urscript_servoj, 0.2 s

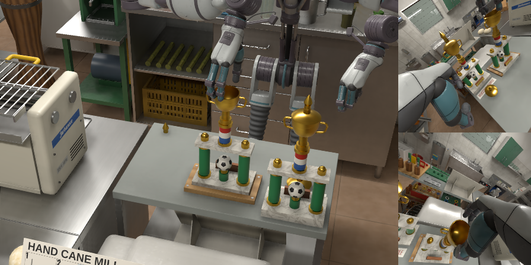R joints 106 35 -80 104 62 -98 81, 718 -82 383, -2 0 -100, 96 -30 -2, 85, tips 21 5 153, 33 111 155, 9 111 155. L joints 81 72 -62 127 70 -70 35, 577 271 285, 0 0 -100, -94 34 0, 28, tips 24 -24 134, 25 -92 135, 9 -54 93. Torso joints 552. Base. Camera 2157 236 1273, -78 -22 -58, -27 96 0
servoj([1.8585, 0.6195, -1.3986, 1.8214, 1.0764, -1.7146, 1.4065]) # right
rq_move(72) # right
set_thumb([0.021, 0.005, 0.153]) # right
set_index([0.033, 0.111, 0.155]) # right
set_middle([0.009, 0.111, 0.155]) # right
servoj([1.4212, 1.2617, -1.0882, 2.2203, 1.2269, -1.2252, 0.6184]) # left
rq_move(194) # left
set_thumb([0.024, -0.024, 0.134]) # left
set_index([0.025, -0.092, 0.135]) # left
set_middle([0.009, -0.054, 0.093]) # left
set_torso([0.552])
set_base([0.000, 0.000, 0.0000])

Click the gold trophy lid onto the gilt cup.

servoj([1.8859, 0.6135, -1.3917, 1.8037, 1.1008, -1.7270, 1.3917]) # right
rq_move(73) # right
set_thumb([0.022, 0.005, 0.153]) # right
servoj([1.4207, 1.2600, -1.0890, 2.2185, 1.2263, -1.2252, 0.6181]) # left
set_index([0.024, -0.092, 0.135]) # left
set_middle([0.009, -0.054, 0.092]) # left
set_base([0.000, 0.000, -0.0001])
